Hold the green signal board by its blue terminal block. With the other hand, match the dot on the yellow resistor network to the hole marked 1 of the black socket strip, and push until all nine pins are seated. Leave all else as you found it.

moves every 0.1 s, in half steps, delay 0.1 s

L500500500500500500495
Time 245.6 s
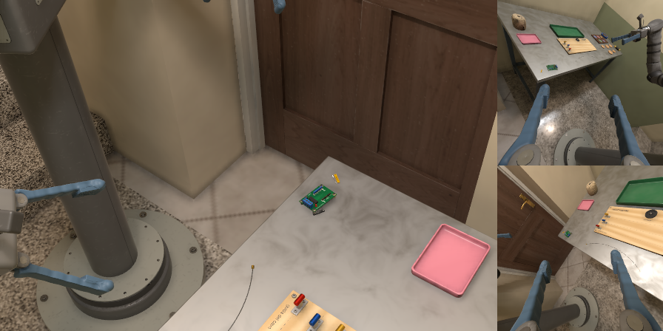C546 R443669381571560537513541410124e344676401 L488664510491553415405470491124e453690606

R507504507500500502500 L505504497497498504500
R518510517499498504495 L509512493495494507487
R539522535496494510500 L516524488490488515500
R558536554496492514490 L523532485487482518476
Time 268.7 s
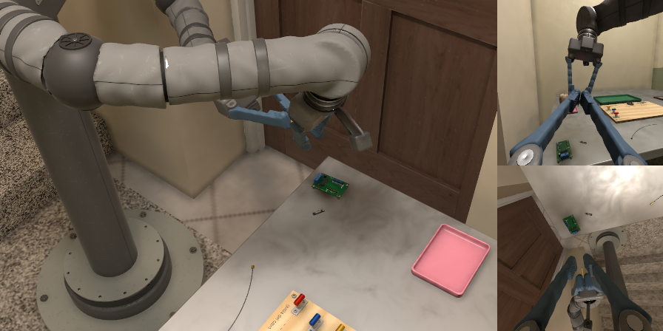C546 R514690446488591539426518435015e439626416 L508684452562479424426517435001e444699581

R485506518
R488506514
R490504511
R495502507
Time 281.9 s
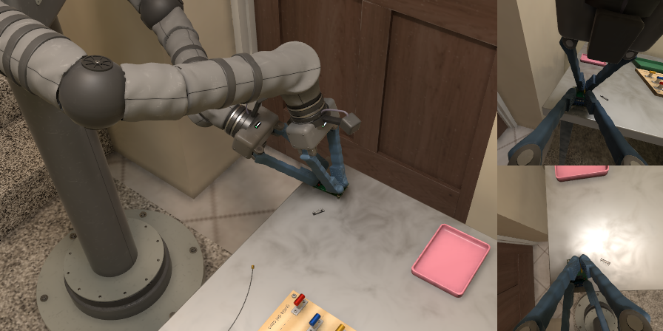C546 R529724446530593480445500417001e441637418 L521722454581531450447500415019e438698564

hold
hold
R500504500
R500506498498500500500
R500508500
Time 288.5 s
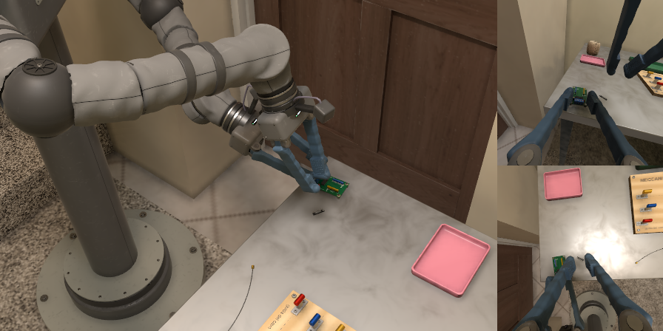C546 R518707435532593479445500416020e428627405 L520721454581531450447500415029e438699565

L469446556
L472440560500500500507
L477448553
L484462540
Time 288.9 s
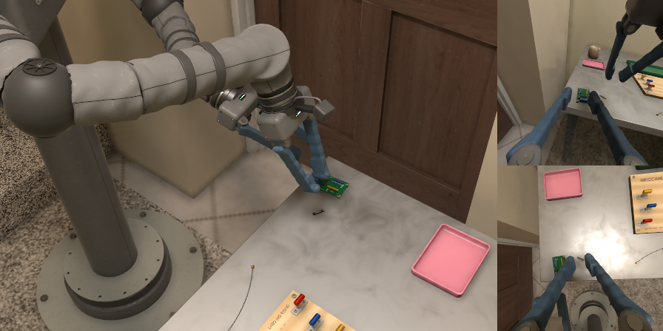C546 R518707435532593479445500416020e428627405 L514711464581531449447500415036e436703574

L492478523
hold
hold
hold
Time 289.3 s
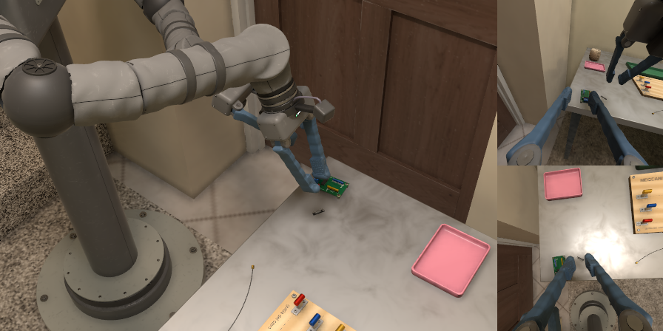C546 R518707435532593479445500416020e428627405 L512707468581531450447500415036e436704579

hold
hold
hold
hold
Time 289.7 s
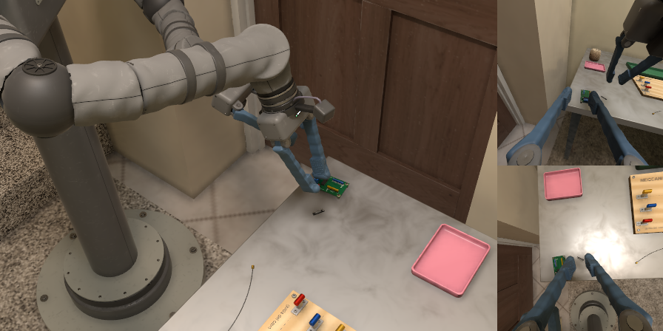C546 R518707435532593479445500416020e428627405 L512707468581531450447500415036e436704579

hold
hold
hold
hold
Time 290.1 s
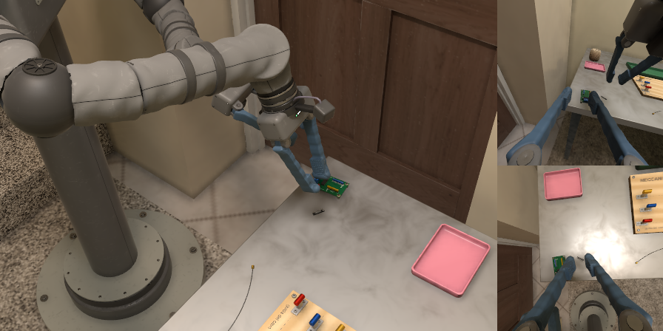C546 R518707435532593479445500416020e428627405 L512707468581531450447500415036e436704579

done
